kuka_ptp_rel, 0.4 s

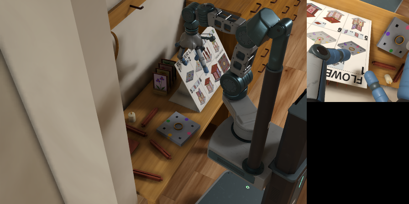R joints 32 -33 -16 115 -2 81 -69, 452 -80 1090, 0 1 -100, 31 95 1, 44, tips 0 -31 157, 124 0 138, 0 31 158, -124 0 138. Torso joints 586. Base. Camera -422 1075 2224, 51 -51 -70, -74 -67 -6

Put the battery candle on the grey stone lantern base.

PTP_REL {A1 -3.19, A2 -1.30, A3 -1.07, A4 2.20, A5 4.03, A6 -0.98, A7 2.85}
GRIP(43.8)
